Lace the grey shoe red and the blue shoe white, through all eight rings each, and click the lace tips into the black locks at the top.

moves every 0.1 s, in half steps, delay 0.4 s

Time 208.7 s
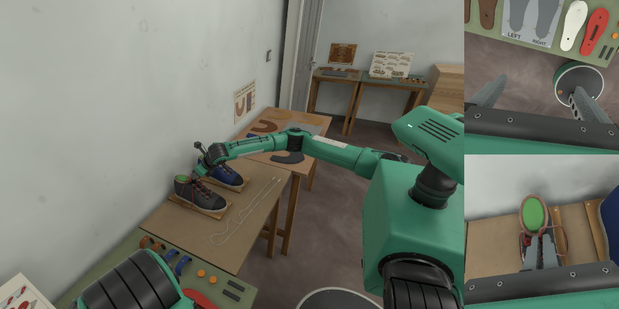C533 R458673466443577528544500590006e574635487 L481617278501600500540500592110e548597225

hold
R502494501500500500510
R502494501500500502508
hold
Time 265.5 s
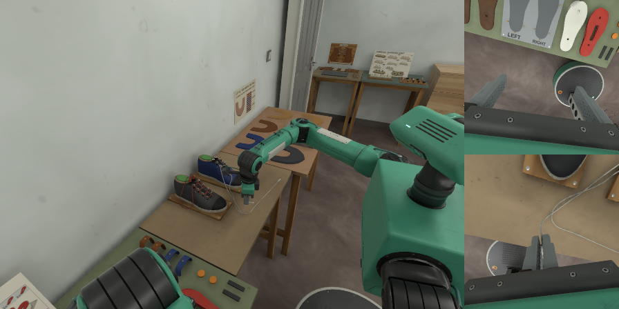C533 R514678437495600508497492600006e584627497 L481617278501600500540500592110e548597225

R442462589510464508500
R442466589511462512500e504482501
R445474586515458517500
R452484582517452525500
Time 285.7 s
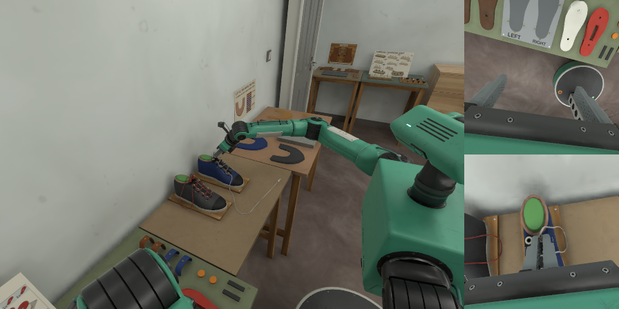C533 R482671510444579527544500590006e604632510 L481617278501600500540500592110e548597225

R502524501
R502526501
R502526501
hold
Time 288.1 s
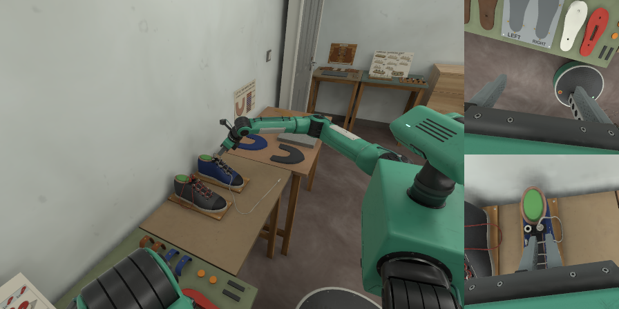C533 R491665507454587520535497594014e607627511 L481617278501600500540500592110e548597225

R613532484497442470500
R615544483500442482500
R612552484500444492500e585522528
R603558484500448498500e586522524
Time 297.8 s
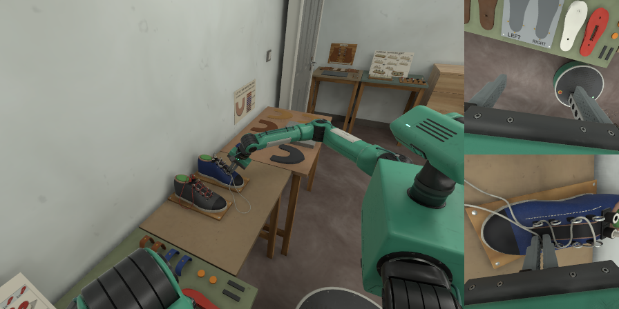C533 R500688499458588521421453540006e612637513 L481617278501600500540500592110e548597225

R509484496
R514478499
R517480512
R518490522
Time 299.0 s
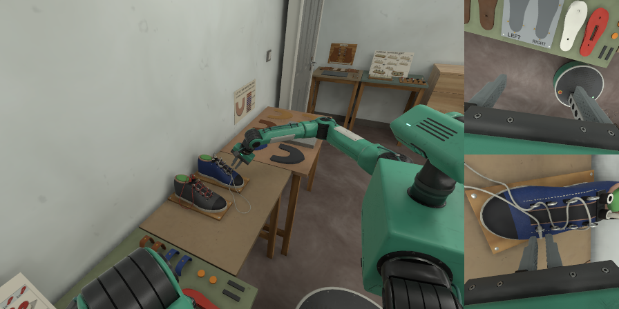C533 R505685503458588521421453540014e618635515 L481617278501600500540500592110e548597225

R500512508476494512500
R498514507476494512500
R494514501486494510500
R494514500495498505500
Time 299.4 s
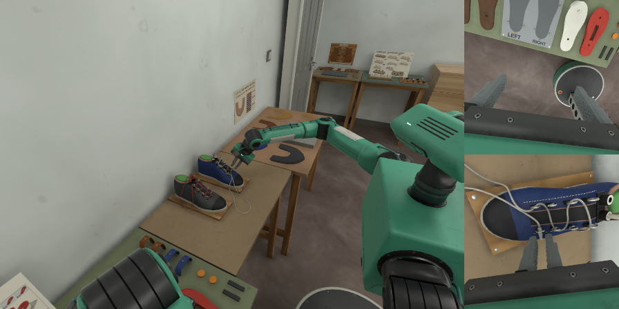C533 R505685503456588517422453541014e620636516 L481617278501600500540500592110e548597225

R498508499
hold
hold
hold
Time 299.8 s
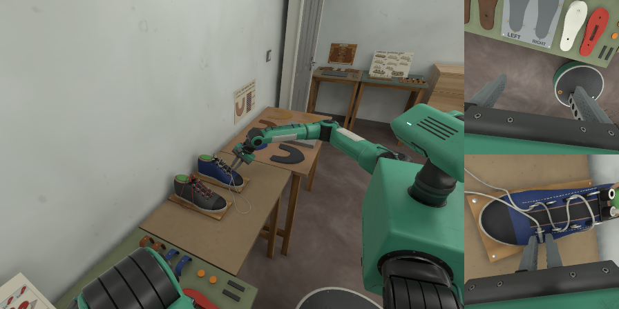C533 R503689504449586503423453544014e623640516 L481617278501600500540500592110e548597225

hold
R500498500500500500487
hold
R502498500
hold
R504500507
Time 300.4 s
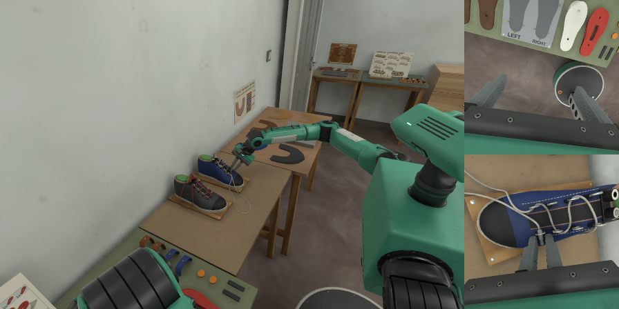C533 R503690504449586503424453544014e623640516 L481617278501600500540500592110e548597225

R511500518
R521498528500506494500
R535492532504514483500
R549490531505524472500
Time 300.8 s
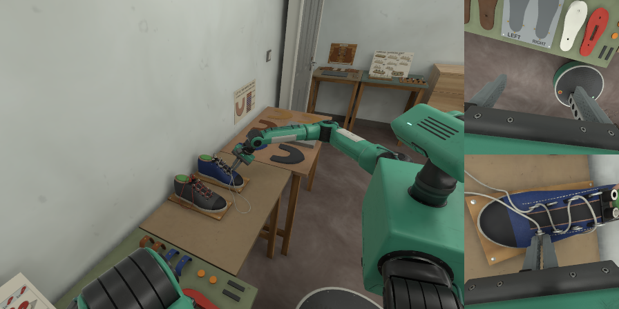C533 R503689504449586503424453544006e623640516 L481617278501600500540500592110e548597225

R565492529507534461500e483472498
R580500523500542461500e492476500
R595512517490548468500e520486505
R605522515482550478500
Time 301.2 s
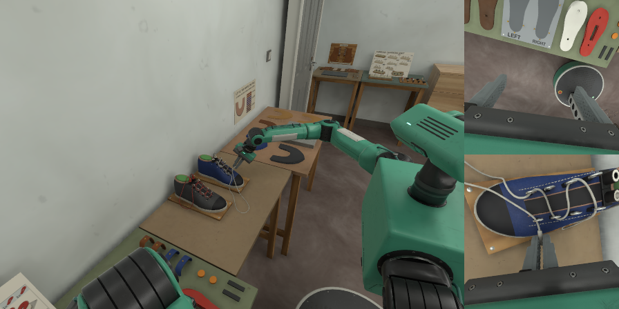C533 R509689510457590508423459549006e624638517 L481617278501600500540500592110e548597225

R608526512479550483500
R608530510480546484500
R606530511480542486500
R597528515485534489500
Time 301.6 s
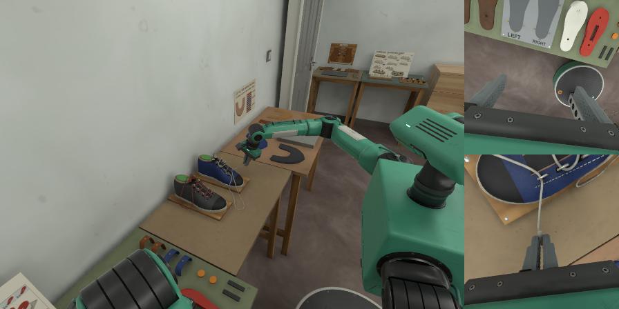C533 R526690515484598514435479573006e629634518 L481617278501600500540500592110e548597225

R587524519490520492500
R577522520495508497500
R569520520
R543518514
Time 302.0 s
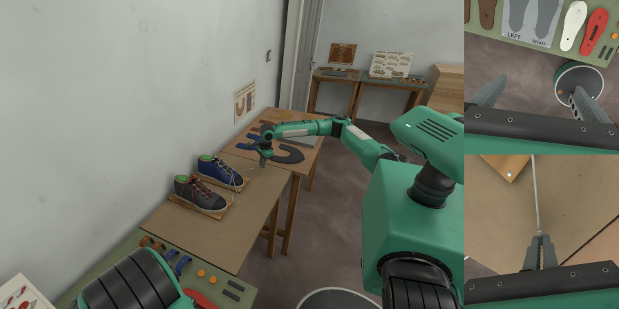C533 R549697518498600503462496593006e645636520 L481617278501600500540500592110e548597225

R502516501
R478514493
R475514492e468502502
R486510493e478498501
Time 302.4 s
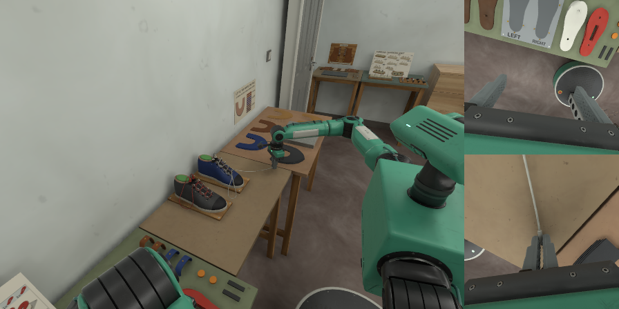C533 R565701522500600500468500595006e657636519 L481617278501600500540500592110e548597225

hold
hold
hold
hold
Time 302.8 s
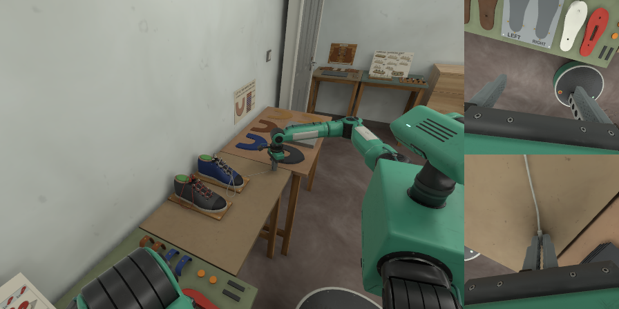C533 R561705521500600500468500595006e653637519 L481617278501600500540500592110e548597225

R502500500500502500510
hold
R502498500500500500500
hold
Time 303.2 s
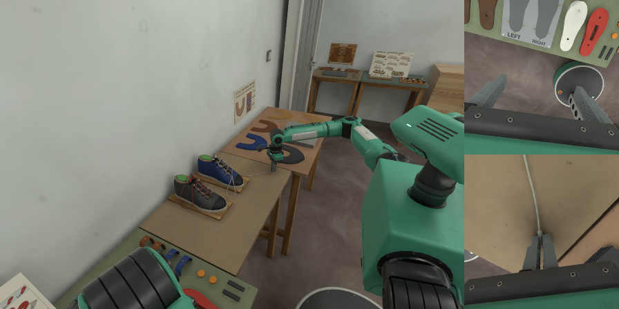C533 R561705521500600500468500595006e653637519 L481617278501600500540500592110e548597225

R498496499
R491494496
R484494494
R479496491
R479500491
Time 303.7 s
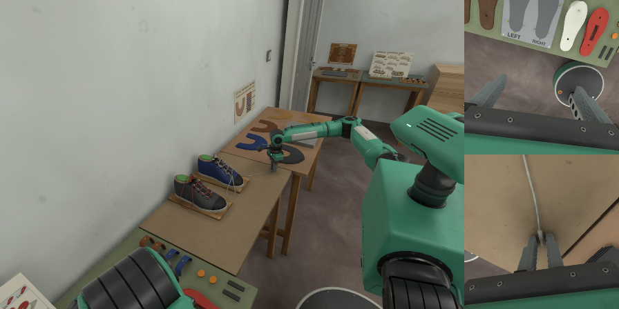C533 R561705521500600500469500595016e652637519 L481617278501600500540500592110e548597225

R484504494
R493504498
hold
hold
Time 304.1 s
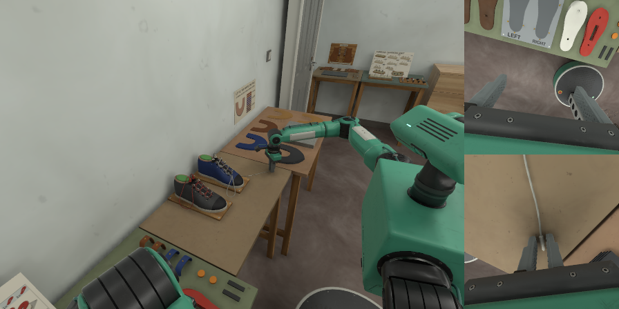C533 R557705519500600500468500595016e648637520 L481617278501600500540500592110e548597225

R501498498500500500484
hold
hold
hold
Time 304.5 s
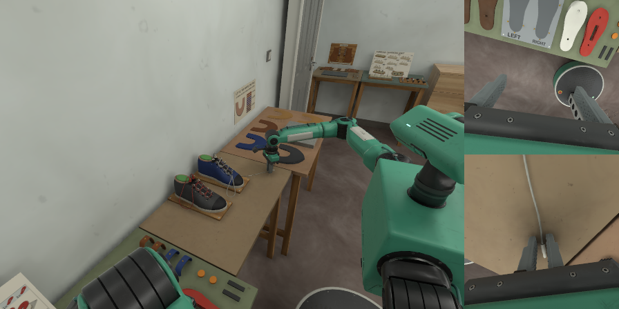C533 R555705519500600500469500595016e647638519 L481617278501600500540500592110e548597225

R502496501
R507480502
R516460504
R536444512500508500500
R559434520500518500500
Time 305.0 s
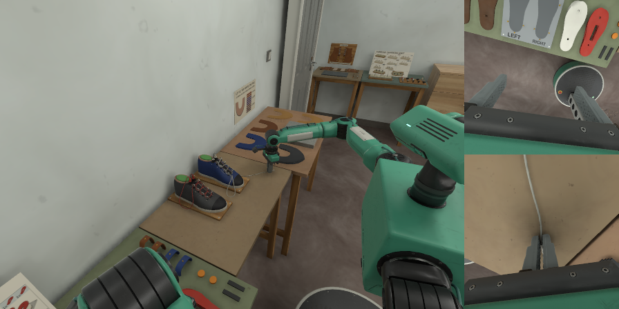C533 R555705519500600500469500595006e647638519 L481617278501600500540500592110e548597225

R577430528500524500500
R591430533500528500500
R596430536500530500500
R598430535500530498500
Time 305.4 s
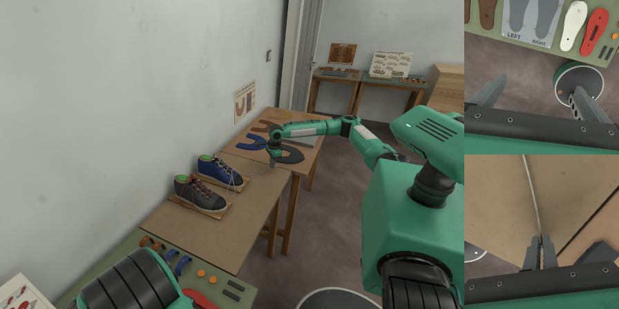C533 R562694521500600500475500597006e655635519 L481617278501600500540500592110e548597225

R598428535498530499500
R598430535500532500500
R598430535500532500500
R597432533500530498500
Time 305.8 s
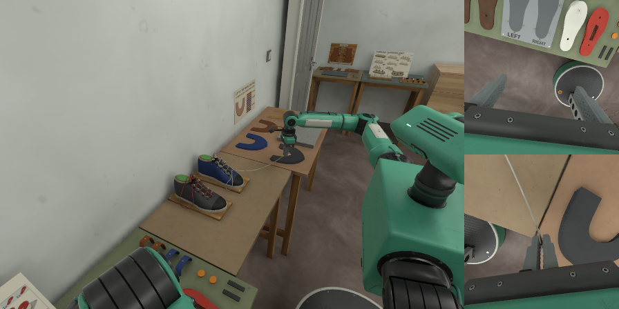C533 R582679529500600500496500600006e674631516 L481617278501600500540500592110e548597225

R595432534500528498500
R584438531500528500500
R541454516499532502500
R492470502499536502500
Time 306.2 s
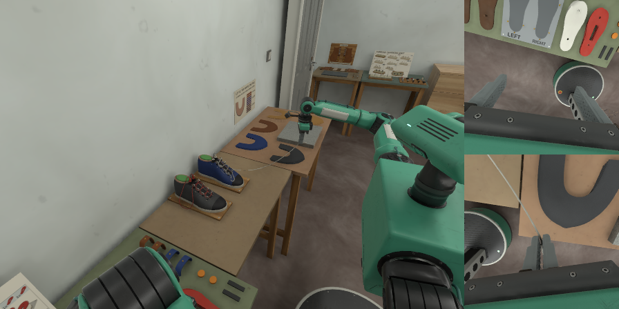C533 R603664537500600500520500598006e689630511 L481617278501600500540500592110e548597225

R441492486499534502500
R405510476497532505500
R392518471498530507500
R391518469498530507500
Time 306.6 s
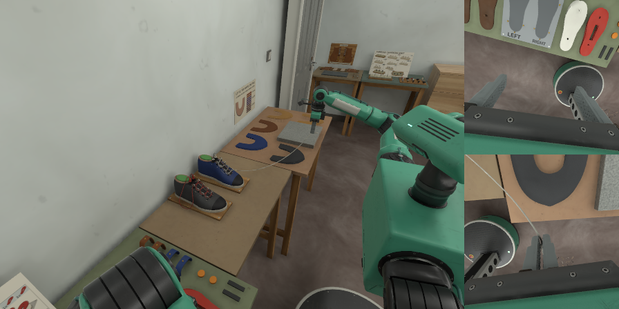C533 R612654541498600499543501590006e694630508 L481617278501600500540500592110e548597225

R393516467498530507500
R391516468498532507500e419494522 Le499498502
R391518468498532507500e418490518
R391516469500530506500
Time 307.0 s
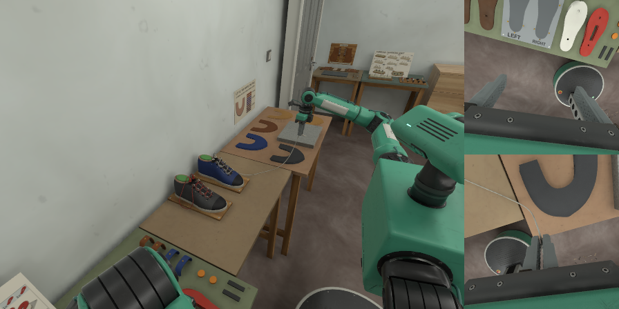C533 R590657535495600499563504578006e679630515 L481617279501600500540500592110e548597225

R393518469500530506500
R395518467498530507500
R395518467498532507500
R395518467498532509500
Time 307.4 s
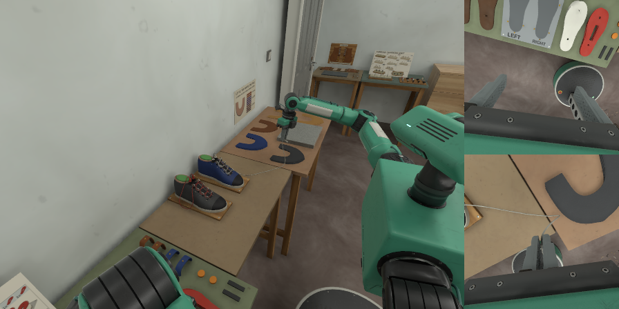C533 R566662529490600499579508561006e661629519 L481617278501600500540500592110e548597225

R395518467498532509500
R400518469500534510500
R405518474504540516500e427504489
R410518477507546521500e437504489
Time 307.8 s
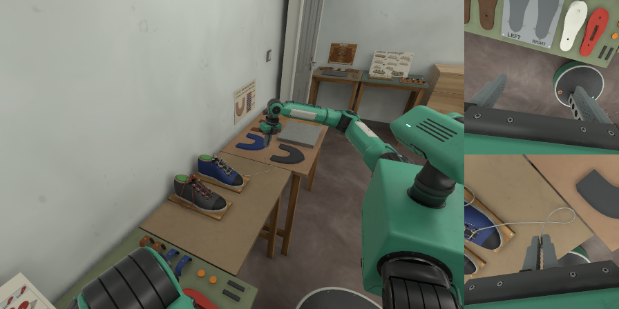C533 R543666522486599501591513540006e641629520 L481617278501600500540500592110e548597225

R418518484513554526500e446506489
R429520487517558527500e454508489
R439522480519558528500
R448522474521554526500
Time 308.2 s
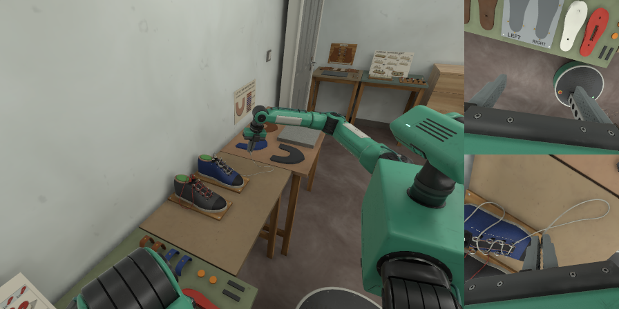C533 R521670516477597509597522513006e625630517 L481617278501600500540500592110e548597225

R459524469521548519500
R468524465520540516500
R476520469516532513500
R482514478513524509500
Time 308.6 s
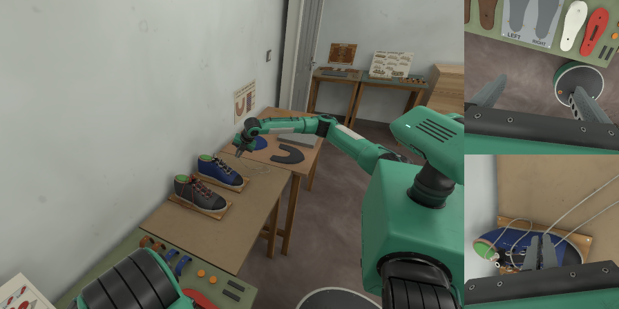C533 R506676511467588534588542477006e615633514 L481617278501600500540500592110e548597225

R491508488507514504500
hold
hold
hold
